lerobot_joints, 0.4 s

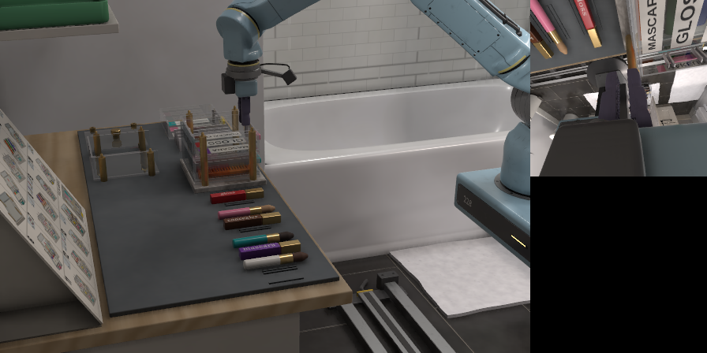R joints 10 43 -23 82 -1 70 -55, 599 -236 164, 0 0 -100, -1 -100 0, 10. Torso joints 505. Base. Camera 966 1195 665, -25 -88 -39, -96 28 -1
{"j1.pos": 10.2, "j2.pos": 42.8, "j3.pos": -22.9, "j4.pos": 81.6, "j5.pos": -1.4, "j6.pos": 69.8, "j7.pos": -55.3, "grip.pos": 14, "t1.pos": 505.3, "forward.pos": 0.0, "left.pos": 0.0, "turn_left.pos": 0.0}

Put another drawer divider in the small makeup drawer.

{"j1.pos": 10.3, "j2.pos": 42.8, "j3.pos": -22.9, "j4.pos": 81.5, "j5.pos": -1.4, "j6.pos": 69.8, "j7.pos": -55.5, "grip.pos": 14, "t1.pos": 505.3, "forward.pos": -0.2, "left.pos": -59.7, "turn_left.pos": 0.0}
